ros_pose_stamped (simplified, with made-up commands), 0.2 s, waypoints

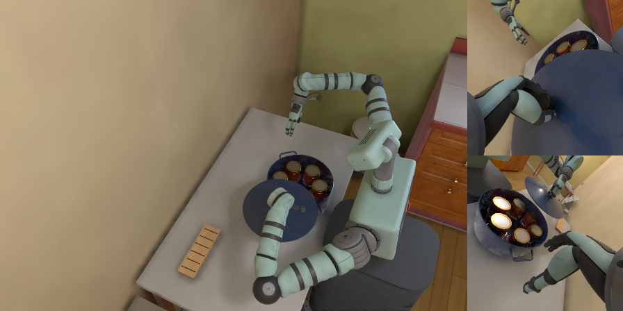R 466 -282 1061, 0 0 -100, 8 100 0, 77, tips 12 -5 104, 18 84 105, 3 84 105. L 371 110 1032, 0 1 -100, -41 91 1, 18, tips 12 -24 103, 18 -56 104, 3 -54 104. Base. Camera 105 937 2345, 32 -57 -76, -90 -44 -4
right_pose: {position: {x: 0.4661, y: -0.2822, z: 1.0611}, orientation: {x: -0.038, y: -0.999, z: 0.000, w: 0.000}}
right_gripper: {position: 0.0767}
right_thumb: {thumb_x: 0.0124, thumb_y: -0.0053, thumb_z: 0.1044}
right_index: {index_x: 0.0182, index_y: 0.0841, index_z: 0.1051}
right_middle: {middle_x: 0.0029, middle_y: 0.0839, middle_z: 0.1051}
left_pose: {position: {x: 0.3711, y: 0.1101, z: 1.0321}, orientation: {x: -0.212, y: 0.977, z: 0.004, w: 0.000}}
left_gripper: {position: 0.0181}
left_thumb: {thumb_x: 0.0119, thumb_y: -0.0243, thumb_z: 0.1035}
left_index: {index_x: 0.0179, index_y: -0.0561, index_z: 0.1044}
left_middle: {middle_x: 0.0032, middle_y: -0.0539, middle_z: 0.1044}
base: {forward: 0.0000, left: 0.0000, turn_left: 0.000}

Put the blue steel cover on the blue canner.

right_pose: {position: {x: 0.4656, y: -0.2822, z: 1.0610}, orientation: {x: -0.038, y: -0.999, z: 0.000, w: 0.000}}
right_gripper: {position: 0.0774}
right_thumb: {thumb_x: 0.0125, thumb_y: -0.0056, thumb_z: 0.1043}
right_index: {index_x: 0.0181, index_y: 0.0833, index_z: 0.1051}
right_middle: {middle_x: 0.0030, middle_y: 0.0841, middle_z: 0.1051}
left_pose: {position: {x: 0.3689, y: 0.0605, z: 1.0387}, orientation: {x: -0.237, y: 0.971, z: 0.001, w: 0.003}}
left_gripper: {position: 0.0032}
left_thumb: {thumb_x: 0.0171, thumb_y: -0.0593, thumb_z: 0.0856}
left_index: {index_x: 0.0165, index_y: -0.0308, index_z: 0.0937}
left_middle: {middle_x: 0.0043, middle_y: -0.0414, middle_z: 0.0993}
base: {forward: 0.0000, left: 0.0001, turn_left: 0.000}
